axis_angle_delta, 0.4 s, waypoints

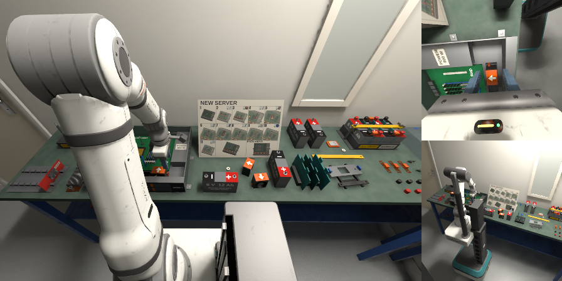R 110 -386 146, 1 0 -100, 0 100 0, 50. Base. Head -90 46. Camera -77 69 737, 0 -70 -72, -100 0 0

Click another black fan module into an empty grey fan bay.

position: -17.0 1.0 0.1; rotation: 0.07 0.16 0.98 2.6; gripper: 5.6
base: 0.0 0.0 0.0
